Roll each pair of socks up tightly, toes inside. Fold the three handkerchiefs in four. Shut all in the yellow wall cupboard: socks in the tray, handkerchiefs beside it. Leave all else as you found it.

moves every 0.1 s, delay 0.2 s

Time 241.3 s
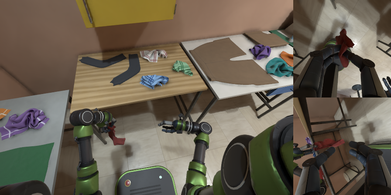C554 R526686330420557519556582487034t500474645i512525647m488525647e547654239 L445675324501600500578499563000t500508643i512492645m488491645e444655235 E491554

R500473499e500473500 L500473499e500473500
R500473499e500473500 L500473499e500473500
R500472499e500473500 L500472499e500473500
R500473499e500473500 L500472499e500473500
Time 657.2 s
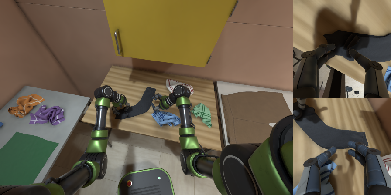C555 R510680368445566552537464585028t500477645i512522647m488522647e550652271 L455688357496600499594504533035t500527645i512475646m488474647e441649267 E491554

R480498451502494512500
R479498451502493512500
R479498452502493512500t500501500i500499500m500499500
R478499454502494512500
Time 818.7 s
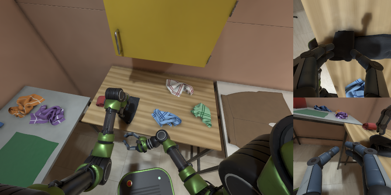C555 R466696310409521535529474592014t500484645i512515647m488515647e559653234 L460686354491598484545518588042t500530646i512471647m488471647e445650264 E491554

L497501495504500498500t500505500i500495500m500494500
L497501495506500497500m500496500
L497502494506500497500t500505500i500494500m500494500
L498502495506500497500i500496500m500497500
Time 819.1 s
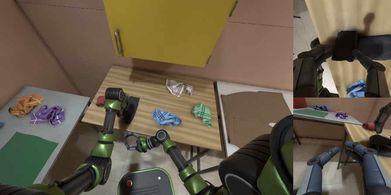C555 R466696310409521535529474592014t500484645i512515647m488515647e559653234 L460686352491598484545519588052t500535646i512467647m488466647e445650264 E491554

L498503494505500497500t500506500i500494500m500494500
L498502495506500497500t500504500i500496500m500496500
L498502494506500497500t500506500i500494500m500494500
L498502495506500497500t500504500
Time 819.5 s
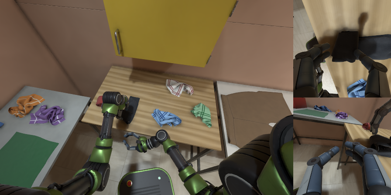C554 R471696318408521534528474592014t500484645i512515647m488515647e565653243 L464687359495599490544511589062t500540646i512461647m488461647e450652266 E491554

L498504495508500496500
L498505496511500495500
L498507496513500494500
L498507497513500494500t500502500i500498500m500498500
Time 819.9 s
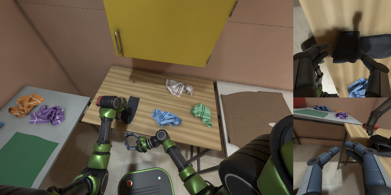C554 R471696318408521534528474592014t500484645i512515647m488515647e565653243 L463688358499600498544502590071t500545646i512457647m488457647e449653261 E491554

L499507497513500493500
L499507497513500493500
L499507497514500493500
L499507497513500494500
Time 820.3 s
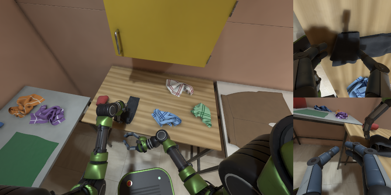C554 R471696318408521534528474592014t500484645i512515647m488515647e565653243 L463691357506599512544486589074t500546646i512455647m488455647e448655251 E491554

L499505497510500495500
hold
hold
hold
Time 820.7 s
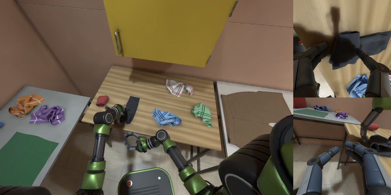C554 R471696318408521534528474592014t500484645i512515647m488515647e565653243 L463693357513596525543472586075t500547646i512455647m488455647e447655242 E491554

hold
L500499498502500499500
L499499497504500498500t500496500i500503500m500503500
L498499495506500498500t500497500
L498499495506500497500t500495500i500505500m500505500
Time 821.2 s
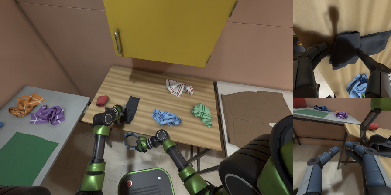C554 R471696318408521534528474592014t500484645i512515647m488515647e565653243 L463693357513595527543470585075t500547646i512455647m488455647e447655241 E491554

L498499495506500497500t500495500i500505500m500505500
L498499495506500497500t500495500i500505500m500505500
L498500495506500497500t500495500i500505500m500505500
L498499496506500497500t500498500i500502500m500502500
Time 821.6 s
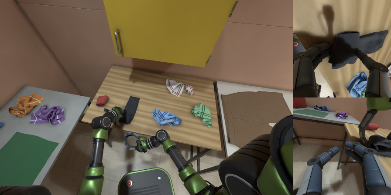C554 R471696318408521534528474592014t500484645i512515647m488515647e565653243 L462693356516593533542463583066t500542646i512459647m488459647e448655237 E491554

L500500497503500499500t500494499i500504499m500504499
L501501499500500500500t500495500i500505500m500505500
L501502501497500502500t500495500i500505500m500505500
L501502502496500502500t500495500i500505500m500504500
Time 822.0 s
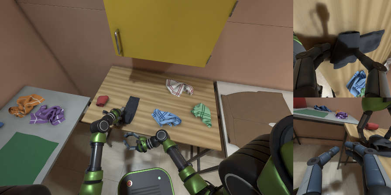C554 R471696318408521534528474592014t500484645i512515647m488515647e565653243 L462693355519590538540457581057t500537646i512463647m488463646e448655233 E491554

L502502502496500502500t500495500i500505500m500505500
L502501502496500502500t500495500i500505500m500505500
L502501502496500502500t500496500i500505500
L501501502497500502500t500495500i500505500m500505500
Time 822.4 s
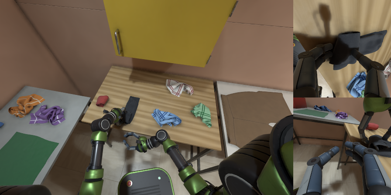C554 R471696318408521534528474592014t500484645i512515647m488515647e565653243 L462694355517592535541461582045t500531645i512469646m488469646e448655235 E491554

L501501501499500501500i500505500m500504500
L501501500501500499500t500495500i500505500m500504500
L501500500504500498500m500504500
L501500500505500497500t500497499m500502500
